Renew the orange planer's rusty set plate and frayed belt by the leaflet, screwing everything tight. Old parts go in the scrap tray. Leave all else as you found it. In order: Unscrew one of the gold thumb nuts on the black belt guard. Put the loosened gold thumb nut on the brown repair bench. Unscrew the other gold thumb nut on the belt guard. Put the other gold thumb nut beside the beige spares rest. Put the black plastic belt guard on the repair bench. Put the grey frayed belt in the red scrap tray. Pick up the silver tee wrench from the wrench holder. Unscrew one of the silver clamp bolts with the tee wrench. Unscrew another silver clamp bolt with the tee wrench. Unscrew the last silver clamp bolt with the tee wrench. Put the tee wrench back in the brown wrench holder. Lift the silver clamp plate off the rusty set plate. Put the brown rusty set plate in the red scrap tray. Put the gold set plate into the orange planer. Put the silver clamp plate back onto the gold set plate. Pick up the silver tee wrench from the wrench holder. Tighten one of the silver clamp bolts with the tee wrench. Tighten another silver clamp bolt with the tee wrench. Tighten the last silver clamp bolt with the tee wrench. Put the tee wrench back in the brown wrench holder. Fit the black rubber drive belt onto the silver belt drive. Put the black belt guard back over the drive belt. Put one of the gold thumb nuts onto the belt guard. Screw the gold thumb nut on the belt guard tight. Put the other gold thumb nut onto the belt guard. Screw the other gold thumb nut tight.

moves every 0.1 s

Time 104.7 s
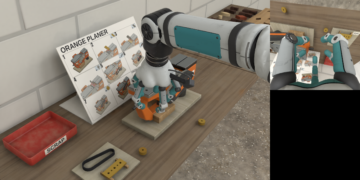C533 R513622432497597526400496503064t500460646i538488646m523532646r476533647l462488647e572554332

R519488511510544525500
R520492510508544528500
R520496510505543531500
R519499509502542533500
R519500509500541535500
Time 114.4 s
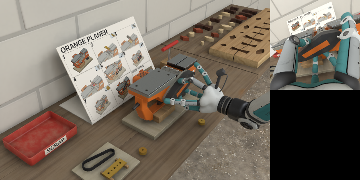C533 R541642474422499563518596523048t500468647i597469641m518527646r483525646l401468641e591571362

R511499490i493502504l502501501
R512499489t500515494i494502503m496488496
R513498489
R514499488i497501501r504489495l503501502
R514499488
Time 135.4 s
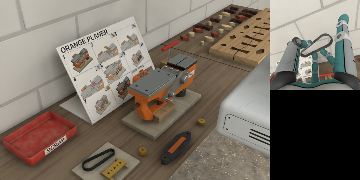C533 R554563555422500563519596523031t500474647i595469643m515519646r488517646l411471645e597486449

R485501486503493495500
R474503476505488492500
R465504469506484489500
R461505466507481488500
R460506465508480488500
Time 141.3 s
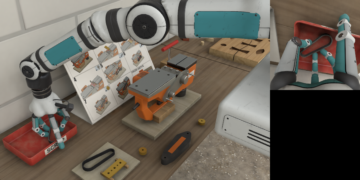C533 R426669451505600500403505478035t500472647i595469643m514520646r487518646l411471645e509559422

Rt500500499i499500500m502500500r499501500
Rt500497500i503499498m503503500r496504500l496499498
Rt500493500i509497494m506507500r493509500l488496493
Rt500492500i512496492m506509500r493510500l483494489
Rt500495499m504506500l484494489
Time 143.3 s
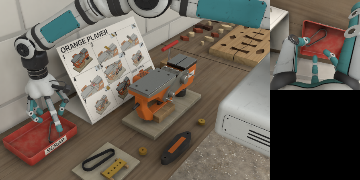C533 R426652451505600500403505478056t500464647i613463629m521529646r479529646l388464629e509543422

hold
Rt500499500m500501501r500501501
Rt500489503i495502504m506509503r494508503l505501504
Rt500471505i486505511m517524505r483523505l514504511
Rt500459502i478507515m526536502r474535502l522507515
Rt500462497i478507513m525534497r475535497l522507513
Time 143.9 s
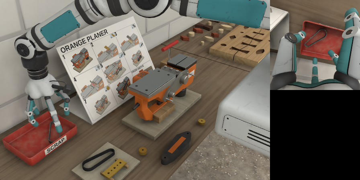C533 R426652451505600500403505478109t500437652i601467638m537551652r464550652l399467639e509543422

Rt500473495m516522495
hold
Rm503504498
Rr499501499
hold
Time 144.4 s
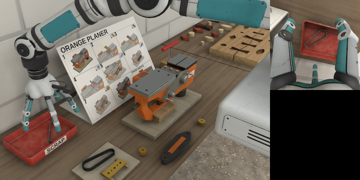C533 R426652451505600500403505478158t500410647i586472646m553572647r448573647l414472646e509543422

R503497500t500504500i497501501m499498500r501498500l503501501
R507491499t500507500i493502501m497495500r503496500l507502501
R513482498500501501500t500510500i491503500m495493500r505493500l509503500
R521470496500502501500t500510500i490503500m494492500r506492500l510503500
R528460494500502500500t500508500i490503500m494492500r506492500l510503500
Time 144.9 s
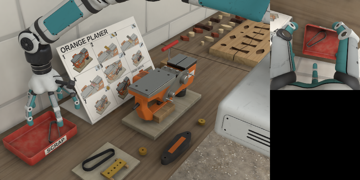C533 R429647451504600500402504479148t500419647i578475647m548566647r452566647l423475647e512530421

R532455493500502500500t500506500i490503500m494492500r506492500l510503500
R533455493500502500500t500505500i490503500m493491500r506491500l510504500
R532455493500502500500t500505500i490503500m493491500r506491500l510504500
R532455494499503500500t500506500i490504500m493491500r506491500l510504500
R534456496499503499500t500507500i490504500m494491500r506491500l510503500
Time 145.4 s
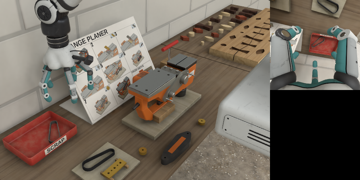C533 R447621447503600500401503484116t500430647i561480647m538552647r462552647l439481647e525502417

R536458500500504499500t500508500i489504500m494491500r507491500l511503500
R538463508500505500500t500509500i489503500m493491500r507491500l511503500
R540470517500506501500t500509500i489503500m493491500r507491500l511503500
R540480528501507501500t500509500i489503500m493490500r507491500l511504500
R539489536501508500500t500508500i489504500m493490500r507490500l511504500
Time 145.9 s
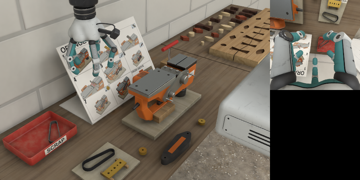C533 R467604453501600500400501493085t500444647i545485647m528538647r472539647l455485647e543485416

R537495540501509500500t500509500i489504500m493490500r507490500l511504500
R536498541501509501500t500510500i494502500m497495500r503495500l506502500
R536499541501509501500t500511500i495502500m497496500r503496500l505501500
R536499542501509501500t500511500
R536499542501509501500t500506500
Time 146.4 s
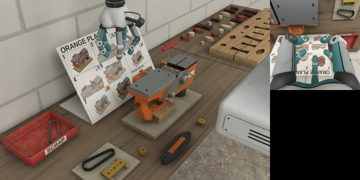C533 R485604475499600502401499510060t500459647i535489647m521529647r478530647l465489647e552482424

R536499541501509502500t500502499i498500499m499499499r502498499l502501499
R536499541501509502500t500503500i499500500r500499500l500500499
R536499541501509501500t500503500
R536500541501509501500m500501500
R536500542501509502500
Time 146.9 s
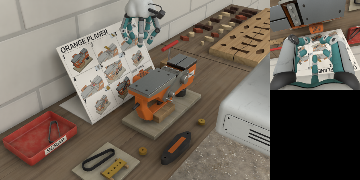C533 R504604498497600503404496527055t500464647i533489647m520528646r479528647l466489646e560482432

R536499542501509502500
R536499541501509501500
R535499540501509501500
R535499541501509502500
R535500541501509502500
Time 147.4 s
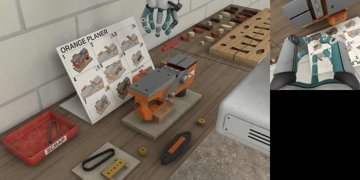C533 R522604520494600504410492542055t500465647i533489647m520529646r479528647l466489646e566485442

R535501541501509502500
R533504542501509501500
R530509542501509501500
R525517542501508501500
R519525541501507502500
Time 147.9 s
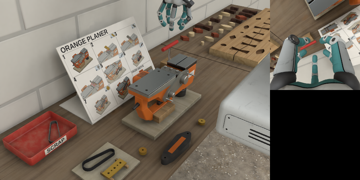C533 R538608543492599506418490556055t500465647i533489647m520529646r479528647l466489646e572495455

R512532539501506501500
R506537534501505501500
R502541527501504501500
R500540520501503501500
R498531510
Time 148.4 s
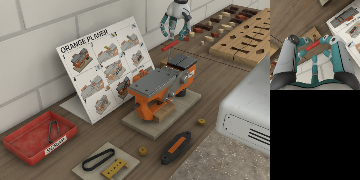C533 R542628561490599506423489563055t500465647i533489647m520529646r479528647l466489646e571516470

R498520502
R499508499
hold
hold
hold
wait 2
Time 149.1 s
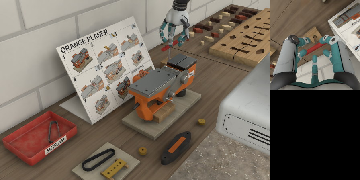C533 R541634562490599507423488563055t500465647i533489647m520529646r479528647l466489646e571520472

R499499498
R499499497
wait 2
R500499499
hold
R500505500
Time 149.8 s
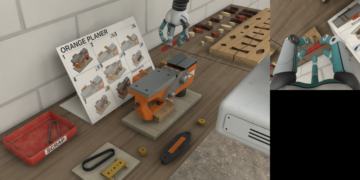C533 R541634561490599507423488563055t500465647i533489647m520529646r479528647l466489646e571520472

R499513503
R498524505500499500500
R496533505
R496533504
R497525502
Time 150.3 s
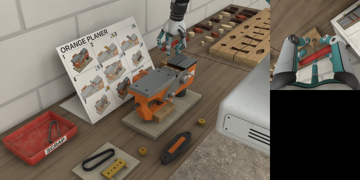C533 R539647564490599507423488562055t500465647i533489647m520529646r479528647l466489646e569532475

R498513500
R499504499
hold
hold
Rt500503500i497501500m499499501r502498500l501501501
Rt500506500i494502500m498496501r504495500l504501501
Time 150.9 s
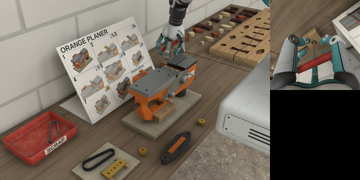C533 R539651564490599507423488562054t500465647i533489647m520529646r479528647l466489646e569535476

Rm498496500
Rt500506500i494502500m497495500r504495500l505502500
Rt500506500i494502500m496495500r504495500l506502500
Rt500506500i494502500r504495500l506502500
Rt500506499i494502499m496495499r504495499l506502499
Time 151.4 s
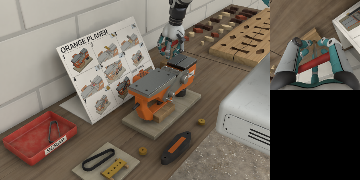C533 R539651564490599507423488562036t500475647i524492647m516522647r485521647l473491647e569535476

Rt500506499i494502499m496495499r504495499l506502499
Rt500505500i494502500m497495500r504495500l506502500
Rt500504500m497496500r503496500
Rt500504500i495502500m497496500r503496500l505502500
Rt500505500i494502500m497496500r503495500l506502500
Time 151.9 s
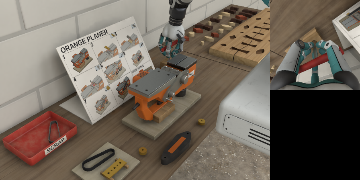C533 R539651564490599507423488562021t500483646i517495647m512516647r490514647l481494647e569535476

Rt500505500i494502500m497496500r503496500l506502500
Rt500505500i494502500m497496500r503495500l506502500
Rt500505500i494502499m497495499r504495499l506502499
Rt500505500i493502501m497495500r504495500l506502500
Rt500500499i497501499m497495499r501499499l506502499
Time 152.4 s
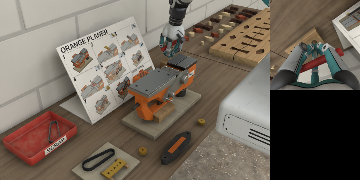C533 R539651564490599507423488562009t500489647i510497649m508511647r493510648l488496648e569535476

Rt500499499i498500498m496495499
Rt500502499i496501497r502496498l504501498
Rt500512495i482506490m492489492r510486491l514505491
Rt500519489i472510482m486480483r516477482l525509482
Rt500523485i466511474m482475476r520473475l530510475
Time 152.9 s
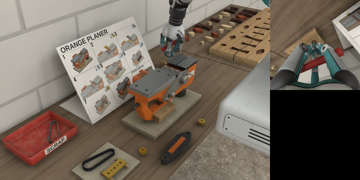C533 R539651564490599507423488562005t500490647i509497648m506508647r494509648l490497647e569535476

Rl530509476
Rt500521486
Ri468511475
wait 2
R501490499
R501481499
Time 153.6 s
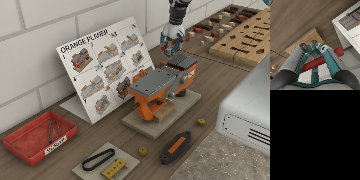C533 R539649564490599507423488562004t500491646i509497649m505508647r494508647l490497647e569535476

R500470499
R500462499
R500453499
R500448499
R500445499
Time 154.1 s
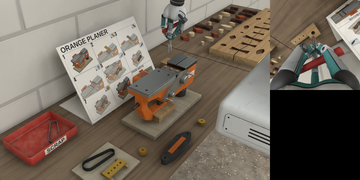C533 R539627564490599507423488562004t500491646i509497649m505508647r494508647l490497647e570521472

R500444497500501500500
R500445491499507500500
R500449482498515499500i469512475m484475476r520473474
R499463469496529499500
R498477457495541499500
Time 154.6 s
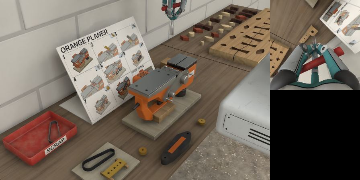C533 R539603555493600506446491584004t500491646i509497649m506508647r494508647l490497647e571503462

R498489452495547499500
R498495451496547499500
R498499452496546498500
R499499454497546498500
R498499454498546498500
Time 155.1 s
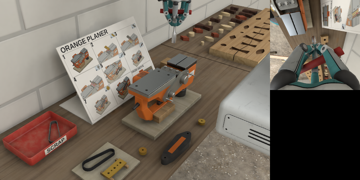C533 R538602530500600504529496596004t500491646i509497649m506508647r494508647l490497647e571488447

R499499454499545498500
R499499454499545497500
R498500455499545497500
R498500455500545497500t500520486r521473473l529509477
R499499455501545497500
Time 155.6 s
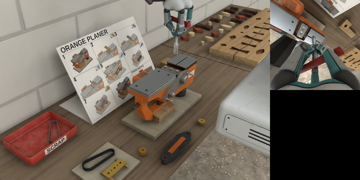C533 R537602506507600501590493544004t500491646i509497649m506508647r494508647l490497647e571479434

R499499455502545497500
R499500458502542496500
R499500467501533497500
R500499477501523498500
R501499489501512499500
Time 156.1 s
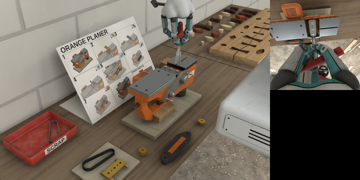C533 R536602488512599498598488485004t500491646i509497649m506508647r494508647l490497647e572474425

hold
R501499500
R501498500499500500500
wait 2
Ri470512476r522473472l529508477
hold
R502500500
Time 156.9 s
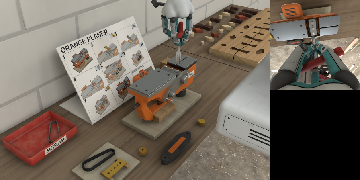C533 R536602488512599498598488484004t500491646i509497649m506508647r494508647l491497647e572474424

hold
hold
R501499500
R501504500501500500500
R501510500502500501500
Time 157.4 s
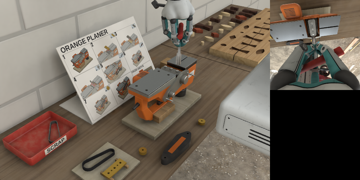C533 R537604488512599499598488484004t500491646i509497649m506508647r494508647l491497647e571475425

R501514500
R501515500502500500500
R501512500
R501507500
R501504500
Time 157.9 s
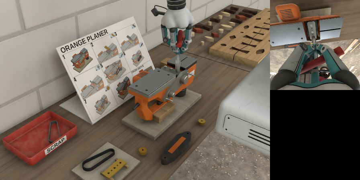C533 R536610489512599501598488484004t500491646i509497649m506508647r494508647l491497647e569476428

R501504499t500520487i470513477m485474477r522472471l529508478
R501503499
hold
R501499500
hold
R501499500500497500500
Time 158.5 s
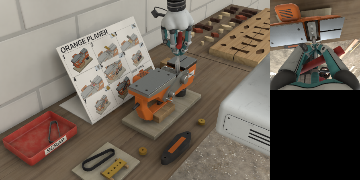C533 R536612489512599501598488484004t500491647i509497649m506508647r494508647l491497647e569477429

R501499499500481500500
R501499498500464500500
R501499498500454500500
R502499498500449500500
R502499498500449500500
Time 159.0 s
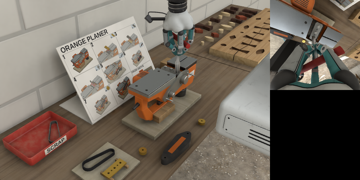C533 R536612488510599507592488537004t500490647i509497649m506508647r494508647l491497647e570475426

R502499498500450500500
R503499499500452500500
R503499499500455500500
R503499499500457500500i469513476l527508479
R502499500500458500500
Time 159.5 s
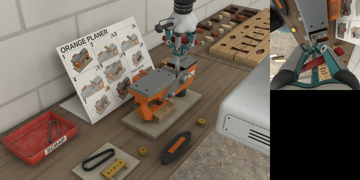C533 R537612488500599512523488597004t500490647i509497649m506508647r494508647l491497647e573473423

R503499500500458500500
R503499500500458500500
R502499500500458500500
R502499500500458500500
R503499500500459500500
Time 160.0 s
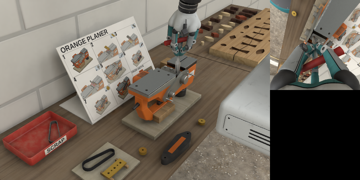C533 R537612488491599509449488585004t500490647i509497649m506508647r494508647l491497647e575473424

R502499501500459500500
R502499501500458500500
R502499501500456500500
R502499501501454500500
R502499501501452500500r522472470
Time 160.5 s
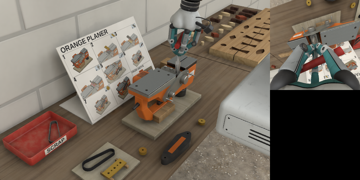C533 R537611488488599500403488523004t500491647i509497649m506508647r494508647l491497647e576474427

R502499501501449500500
R501499501500447500500
R500499501500445500500
R500499501501444500500
R500499501501444500500
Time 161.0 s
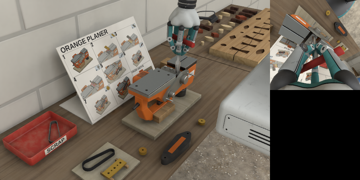C533 R537611489492599490427488432004t500491647i509497649m506508647r494508647l491497647e574477431

R500499501501444499500
R499499501501444500500
R499499500500446500500
R500499500500451500500
R500499499500463500500
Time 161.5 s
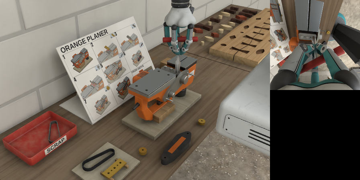C533 R537611489504599488517488402004t500491647i509497649m506508647r494508647l491497647e570478433

R500499499501481500500
hold
hold
R501498500t500516490i475511482m487479482r519476477l522507485
Rt500506497i490505494m495491494r508490493l509503495
R501497500t500499500i500500499m501500500r499500500l499500500
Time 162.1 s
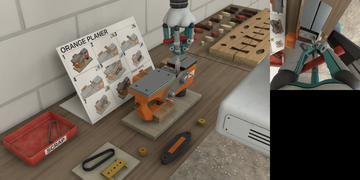C533 R537611489506599490533488406004t500490647i509497649m506508647r494508647l491497647e570478432

R501496500i501500500
R501495500i500500499m500500499r500500499
R501494500t500500499i500500499m500500499r500500499l500500499
R501493500t500498499i502500499m501501499r500501499l498499499
R500493500t500493499i507498498m503504499r497505498l495498499
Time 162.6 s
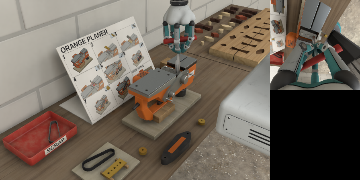C533 R537609489506599490533488406010t500488647i512496649m508511647r492511648l488496647e570477431

R500493500t500491500i510497498m505508499r495508498l492498500
R500492501t500489500i510497498m506509499r493509499l490497500
R501491501t500489500i510497499m506509500r493509500l489497500
R501490501t500489500i510497500m506509501r494508501l489496500
R500486502t500489501i511497501m507509501r494508501l489496501
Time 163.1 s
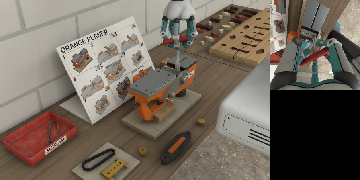C533 R536605490506599490533489406038t500472646i525492646m516522646r484522646l476492646e571476429

R499481503t500492500i509497500m505507500r495507500l491497500
R499474503i506498500r496505500
R499470502500501500500
R500477501500510499500
R501489499501522498500
